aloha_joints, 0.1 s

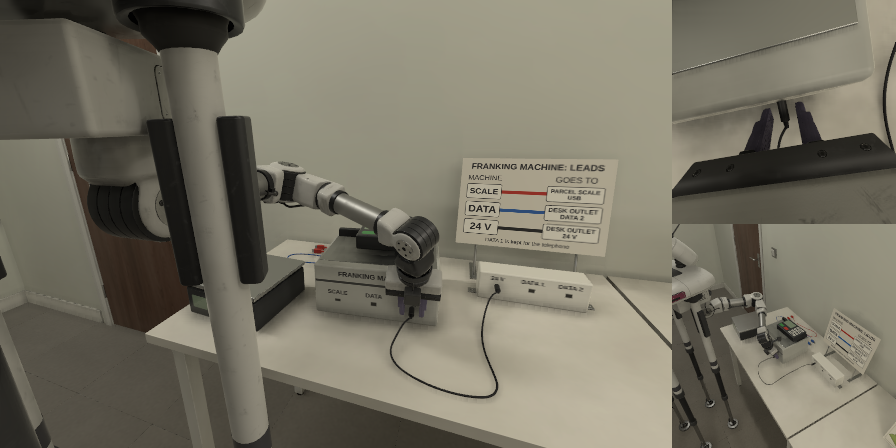R joints 19 87 103 116 119 92 58, 428 -441 52, 39 -10 -92, -25 -97 -1, 32. Torso joints 627. Base. Camera -203 -284 455, 96 2 -30, 1 -100 -2
[0.327, 1.513, 1.805, 2.021, 2.075, 1.611, 1.006, 0.29, 0.627, 0.000, 0.000, 0.000]

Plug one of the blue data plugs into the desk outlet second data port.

[0.323, 1.532, 1.780, 2.031, 2.049, 1.625, 1.010, 0.29, 0.627, 0.000, 0.000, 0.000]
